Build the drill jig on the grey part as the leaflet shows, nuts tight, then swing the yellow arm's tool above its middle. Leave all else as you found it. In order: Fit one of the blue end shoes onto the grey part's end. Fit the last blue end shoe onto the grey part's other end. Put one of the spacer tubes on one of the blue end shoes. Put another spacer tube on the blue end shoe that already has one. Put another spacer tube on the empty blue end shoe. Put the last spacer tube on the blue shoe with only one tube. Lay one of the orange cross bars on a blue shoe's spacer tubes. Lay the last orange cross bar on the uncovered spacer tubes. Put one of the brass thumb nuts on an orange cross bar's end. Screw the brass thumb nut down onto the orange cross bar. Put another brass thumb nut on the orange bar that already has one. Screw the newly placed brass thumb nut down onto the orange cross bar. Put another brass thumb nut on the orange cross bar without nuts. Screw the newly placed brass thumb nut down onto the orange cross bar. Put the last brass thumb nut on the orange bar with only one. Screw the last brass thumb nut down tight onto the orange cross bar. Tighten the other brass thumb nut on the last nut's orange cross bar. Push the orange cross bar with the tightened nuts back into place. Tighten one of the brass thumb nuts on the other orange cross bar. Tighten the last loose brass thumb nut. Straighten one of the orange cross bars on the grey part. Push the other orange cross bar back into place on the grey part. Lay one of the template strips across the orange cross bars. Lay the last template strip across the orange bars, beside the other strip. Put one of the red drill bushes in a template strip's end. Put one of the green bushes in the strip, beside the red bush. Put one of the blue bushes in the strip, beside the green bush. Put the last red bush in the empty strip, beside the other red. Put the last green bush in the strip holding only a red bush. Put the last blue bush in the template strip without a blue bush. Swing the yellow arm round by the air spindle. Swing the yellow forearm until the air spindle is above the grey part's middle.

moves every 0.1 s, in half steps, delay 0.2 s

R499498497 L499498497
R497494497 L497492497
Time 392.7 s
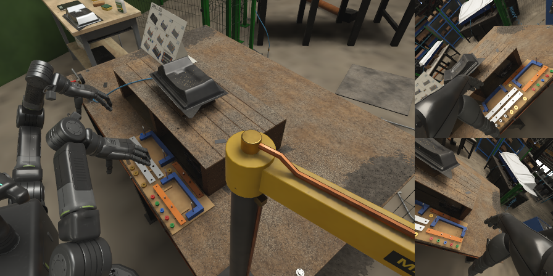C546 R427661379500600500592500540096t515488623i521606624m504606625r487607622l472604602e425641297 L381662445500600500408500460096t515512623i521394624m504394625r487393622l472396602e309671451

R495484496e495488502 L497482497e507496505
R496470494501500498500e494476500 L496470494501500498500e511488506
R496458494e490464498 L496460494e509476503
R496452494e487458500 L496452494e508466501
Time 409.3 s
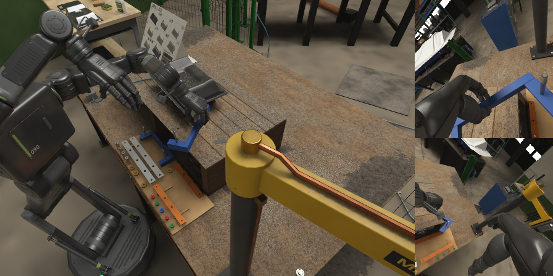C546 R432613399499600500594500466096t515488623i521606624m504606625r487607622l472604602e367593346 L483678446499600500407499536013t515469624i524441625m506441625r490458556l478458551e413647516

L551480598501524498500e491494514
L542478605500526500500
L528472607500530500500
L506468603501534498500
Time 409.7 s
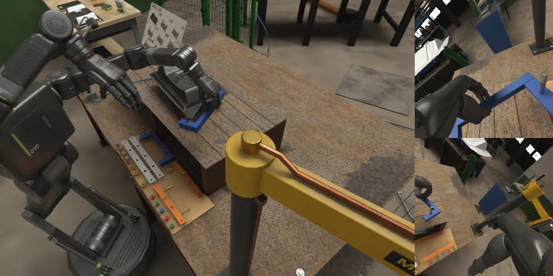C546 R432613399499600500594500466096t515488623i521606624m504606625r487607622l472604602e367593345 L495675466500600500414500551013t515469624i524441625m506441625r490458556l478458551e411647520

L486466595501538498500t501480493m499507497r499499500
L469474584503540499500
L458490572502540501500
L456532554502534501500
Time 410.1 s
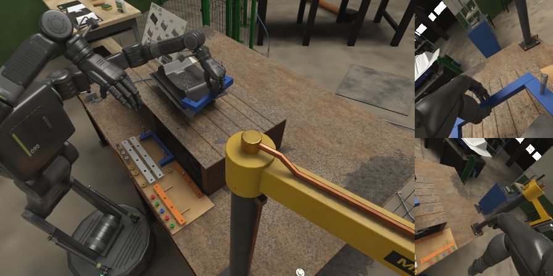C546 R432613399499600500594500466096t515488623i521606624m504606625r487607622l472604602e367593345 L496670487500600500429501570013t515469624i524441625m506441625r490457556l478458551e409645522

L461566541500526500500
L475576523502516501500
L486560508
L494532498
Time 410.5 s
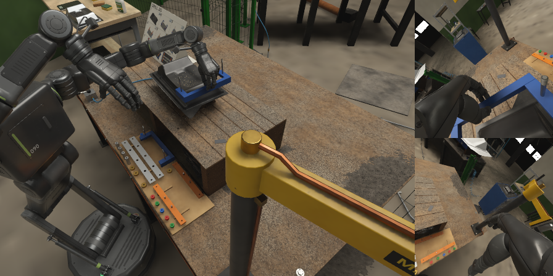C546 R431613399499600500594500466096t515488623i521606624m504606625r487607622l472604602e367593345 L489678498501600500445500584013t515469624i524441625m506441625r490457556l478458551e404650528

L494508498500500500500
hold
hold
hold
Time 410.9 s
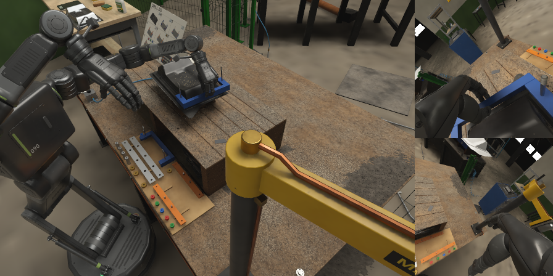C546 R432613399499600500594501466096t515488623i521606624m504606625r487607622l472604602e367593345 L488685498500600500447500585013t515469624i524441625m506441625r490457556l478458551e403651529

hold
hold
hold
hold
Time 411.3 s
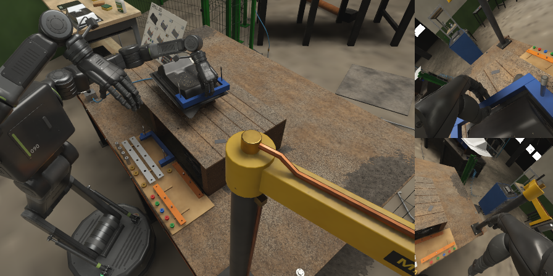C546 R432613399499600500594500466096t515488623i521606624m504606625r487607622l472604602e367593345 L488685498500600500447500585013t515469624i524441625m506441625r490457556l478458551e403651529

L498504495505498504500t503480494i498510496m500508497
L498516493506494507500
L498524493506496507500
L497520497e501500498
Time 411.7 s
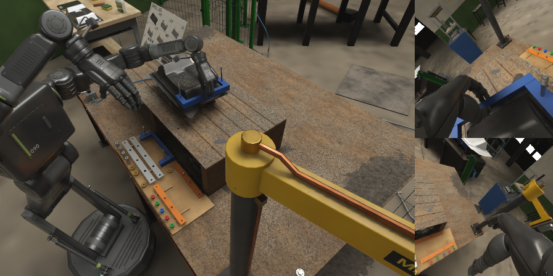C546 R431613399499600500594500466096t515488623i521606624m504606625r487607622l472604602e367593345 L488687498498600502445497584013t515469624i524442625m506441625r490457556l478458551e404652528

L496514500
L494508504
L492504504
L493502502
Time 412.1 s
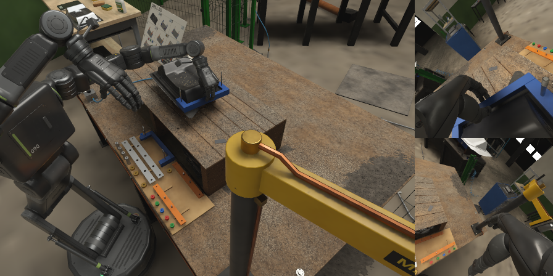C546 R432613399499600500594500466096t515488623i521606624m504606625r487607622l472604602e367593345 L488692498496600503445495583013t515469625i524441625m506441625r490457556l478458551e403652528

L496498500
hold
hold
hold
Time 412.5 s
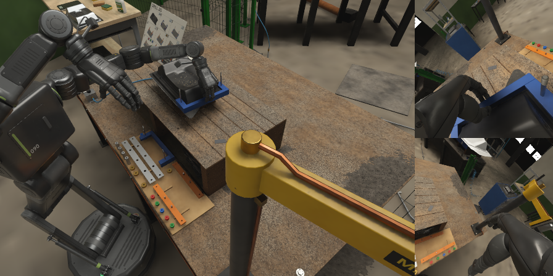C546 R431613399499600500594500466096t515488623i521606624m504606625r487607622l472604602e367593345 L488692498497600503445495583013t515469625i524441625m506441625r490457556l478458551e403652528

hold
L496500499t501490497i499505498m500504498
Lt500501500i500501500m500501500
Li500499500m500499500
Lt500502500i500499500m500498500
Lt500502500i500498500m500498500
Lt500504500i500497500m500498500
Lt500507501i500494500m500495500r500501504l500501503
Lt500507501
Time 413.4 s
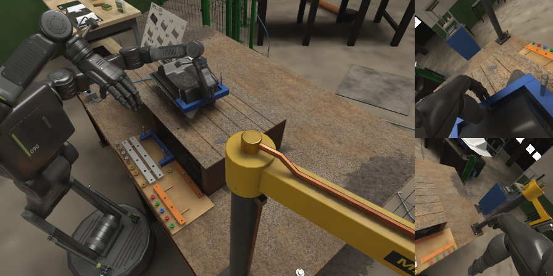C546 R432613399499600500594500466096t515488623i521606624m504606625r487607622l472604602e367593346 L488692498496600503445495583017t515469624i524438626m506437626r490457556l478458551e403652528

Lt500508501i500497500r501503504l501502506
Lr500501505
Lt501508501r500501505l500500503
Lt501509501r500499503l500500502
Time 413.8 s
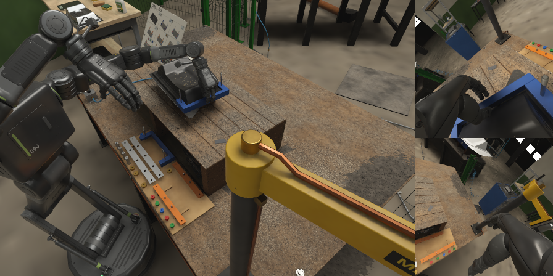C546 R432613399499600500594500466096t515488623i521606624m504606625r487607622l472604602e367593346 L488692498496600503445495583023t515471624i524433625m506433626r490460561l478461556e403652528

L495496502r500500502
L495492502t501509501l501500501
L495482502t500509501l501500501
L497470501r500500501
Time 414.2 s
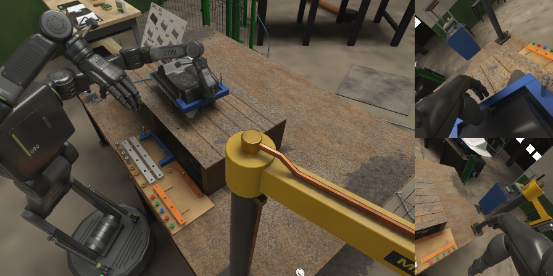C546 R432613399499600500594500466096t515488623i521606624m504606625r487607622l472604602e367593346 L488692498496600503445495583025t515473624i524433625m506433626r490460565l478461559e403652528

L493460491500496500500
L485452473498494499500t500501501
L468456448501488498500t500495500
L453470420501480498500t500493500
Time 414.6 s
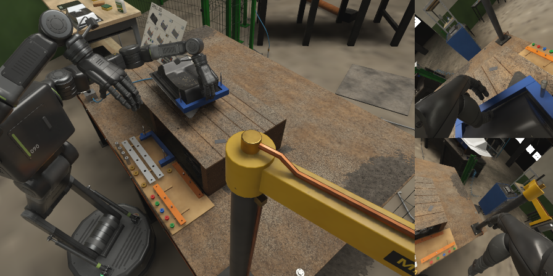C546 R432613399499600500594500466096t515488623i521606624m504606625r487607622l472604602e367593346 L487687498496600503444495582033t515480625i524433625m506433626r490460566l479461559e403651529

L438488402500476500500
L431502398498474499500
L429514405498472499500
L424522412498470499500
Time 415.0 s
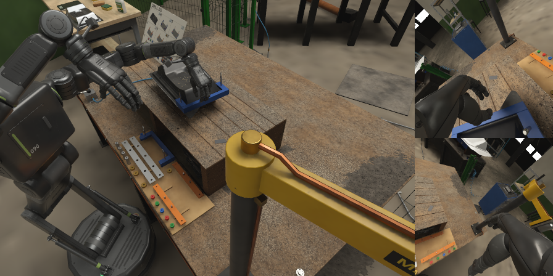C546 R431613399499600500594500466096t515488623i521606624m504606625r487607622l472604602e367593345 L478682482497600503433495574026t515474625i524433625m506433626r490460566l479461559e397650534

L418534422498468499500e478494518
L410544437498466499500
L407556457498466499500
L407568474498468499500
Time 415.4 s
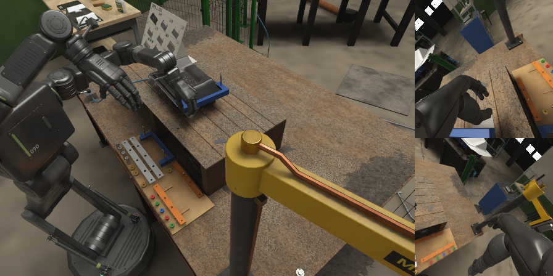C546 R432613399499600500594501466096t515488623i521606624m504606625r487607622l472604602e367593346 L462688465497600502419497558026t515473625i524433625m506433626r490460566l479461559e393650537

L412578491500468500500
L416584501499468502500
L421588505500468500500
L425592506498470499500
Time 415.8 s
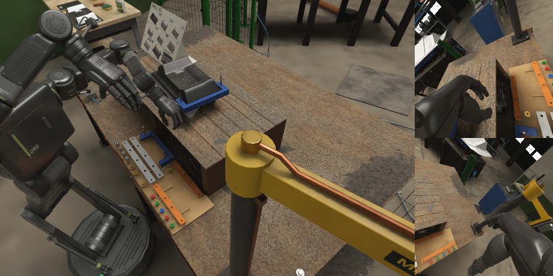C546 R431613399499600500594500466096t515488623i521606624m504606625r487607622l472604602e367593346 L444703461498600501408498538026t515473625i524433625m506433626r490460566l479461559e387651541

L430594506498470499500
L433596507500468500500
L436596506501468498500
L437600509501466498500
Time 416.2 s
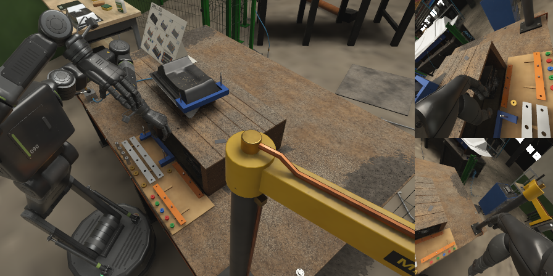C546 R431613399499600500594500466096t515488623i521606624m504606625r487607622l472604602e367593346 L430722462498600500402498517026t515473625i524433625m506433626r490460566l479461559e386656541

L440600512501464498500
L445598520502462501500
L453588527502462501500e508550478
L466574539501460498500
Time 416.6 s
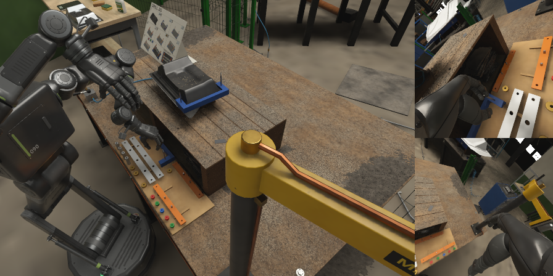C546 R431613399499600500594500466096t515488623i521606624m504606625r487607622l472604602e367593346 L417743465499600499400499493026t515473625i524433625m506433626r490460566l479461559e389668537

L482554553501458498500
L502530569501460498500
L522506583503460499500
L537488595502462501500
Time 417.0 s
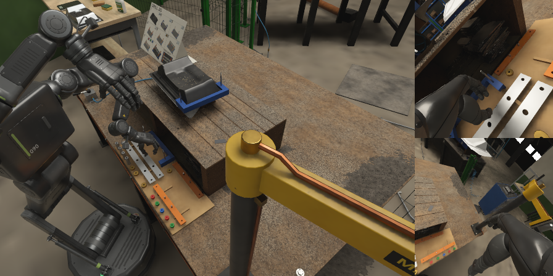C546 R431613399500600500594500466096t515488623i521606624m504606625r487607622l472604602e367593346 L412757474500600499406499465026t515473625i524433625m506433626r490460566l479461559e388672536

L542486588500468500500
L537498567500478500500
L523508536500488500500
L510504514
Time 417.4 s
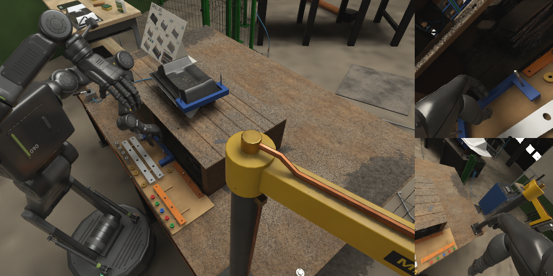C546 R431613399500600500594500466096t515488623i521606624m504606625r487607622l472604602e367593346 L419756492500600500417500444026t515473625i524433625m506433626r490460566l479461559e384663541

hold
hold
hold
hold
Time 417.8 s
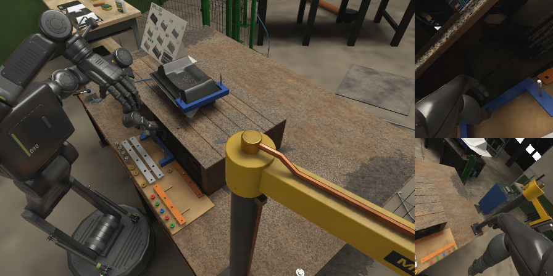C546 R431613399500600500594500466096t515488623i521606624m504606625r487607622l472604602e367593345 L421757495500600500419500441026t515473625i524433625m506433626r490460566l479461559e383663541

hold
L501500498
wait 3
L500510500t500505500i500495500m500495500
L501520503503500499500t500506500i500494500m500494500
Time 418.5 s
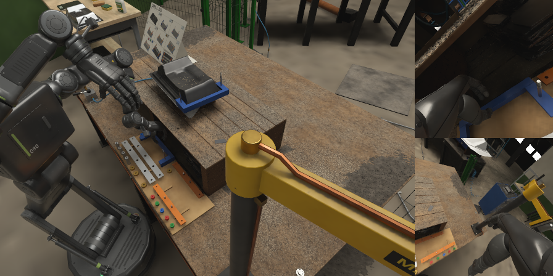C546 R431613399500600500594500466096t515488623i521606624m504606625r487607622l472604602e367593346 L421757495500600500419500441026t515473625i524433625m506433626r490460566l479461559e383663541

L499526502
L500522500
L499520497
L498518499
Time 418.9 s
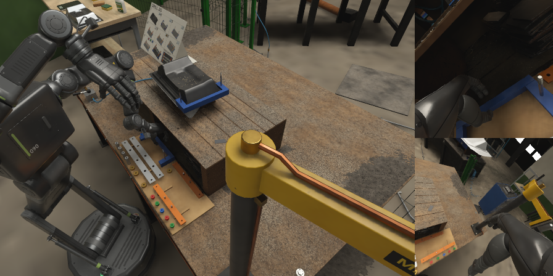C546 R431613399500600500594500466096t515488623i521606624m504606625r487607622l472604602e367593346 L422762496500600501419501441037t515479625i524427625m506427626r490460566l479461559e384666540

L498512499
hold
hold
hold
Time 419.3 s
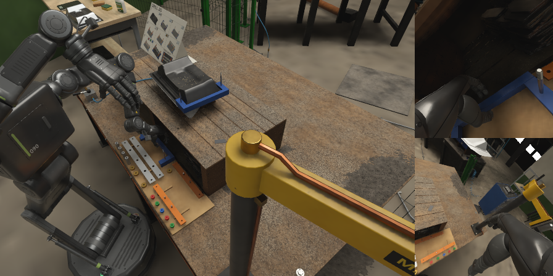C546 R431613399500600500594500466096t515488623i521606624m504606625r487607622l472604602e367593346 L422765496500600501419501441037t515479625i524427625m506427626r490460566l479461559e385668539

Lt500493500i500506500m500506500
hold
Lt500493500i500506500m500506500
Lt500494500i500506500m500506500
Lt500495500i500506500m500506500
Lt500494500i500506500m500506500
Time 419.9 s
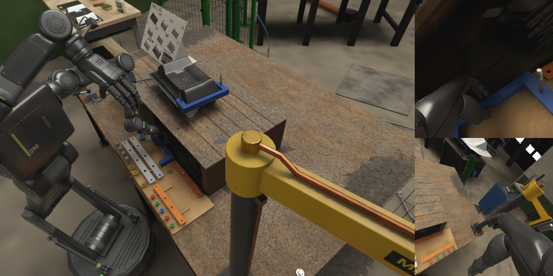C546 R431613399500600500594500466096t515488623i521606624m504606625r487607622l472604602e367593346 L422765496500600501419501441023t515472625i524434626m506434626r490460566l479461559e385668539

Lt500500499i500506500m500506500
Li499506500m500506500
Lt500489497i499504498m500504498r500500499
Lt501480494i498505497m499505496r500500497l500500497
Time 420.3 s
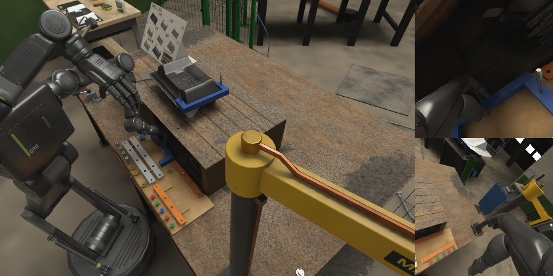C546 R431613399500600500594500466096t515488623i521606624m504606625r487607622l472604602e367593346 L422765496500600501419501441016t515471625i524440626m507440626r490460566l479461559e385668539

Lt502474491i498508496m499507495
L498496499500500500500t502477493m499509496r500500497
Li499510496r500500497l501499498
Lm500510495r500500497l501499498
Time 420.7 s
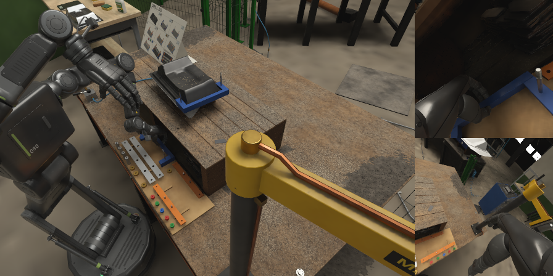C546 R431613399500600500594500466096t515488623i521606624m504606625r487607622l472604602e367593346 L422765495500600501419501441013t515468624i523440625m506440625r490460563l479461557e385668539

Lr500500497l501499498
Lr500500497l500500498
hold
Lr500499497l500500498
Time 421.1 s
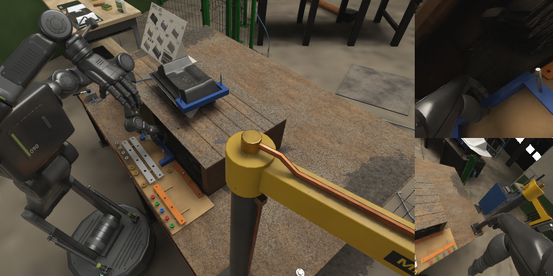C546 R431613399499600500594500466096t515488623i521606624m504606625r487607622l472604602e367593346 L421765496500600501419500441013t515467625i524440625m507440625r490460560l479460554e385668539

hold
L501496498
Lr499499499l500499499
hold
hold
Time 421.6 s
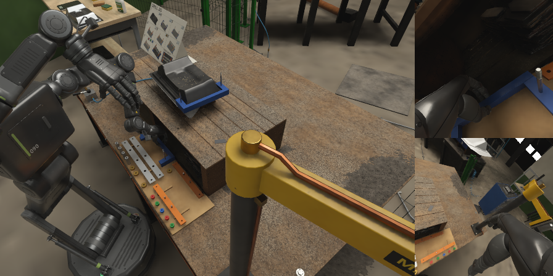C546 R431613399499600500594500466096t515488623i521606624m504606625r487607622l472604602e367593346 L422765496500600501419500441013t515467625i524440625m507440625r490458556l478459551e385668539

L499484497t502479493r500498499
L499470497
L499460497
L498454495
L491450479500498500500
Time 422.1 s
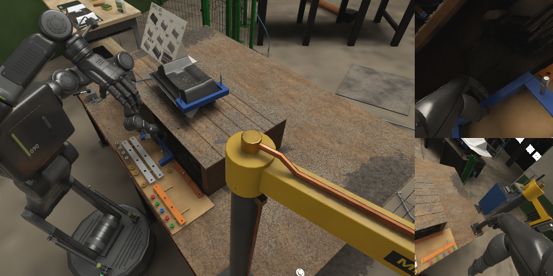C546 R431613399499600500594500466096t515488623i521606624m504606625r487607622l472604602e367593345 L422761495500600501419500441013t515468625i524440625m507440625r490457556l478459551e384665540

L481452459
L471456429500496500500e527522478
L466456408500494500500e542542462
L474444403500494500500e547546454
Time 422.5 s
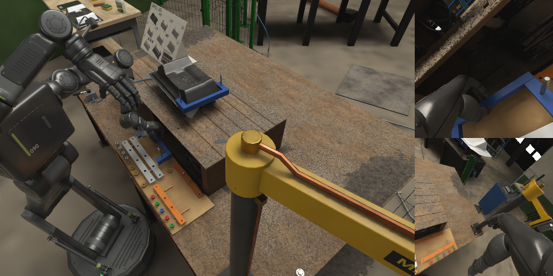C546 R431613399500600500594500466096t515488623i521606624m504606625r487607622l472604602e367593345 L418752488500600501420501440013t515468625i524440625m507440625r490457556l478459551e386665539

L488430412499496502500t503478492i498509497m499510496e545536455
L513412441e536502473
L531396469
L543388499500502500500
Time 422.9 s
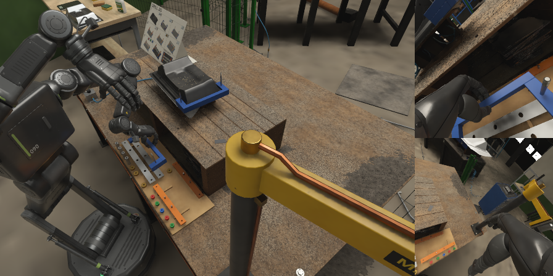C546 R431613399499600500594500466096t515488623i521606624m504606625r487607622l472604602e367593346 L416739471500600500422500437013t515468625i524440625m507440625r490457556l478459551e395672531

L546390515
L546394530500504500500
L544394538
L538398548
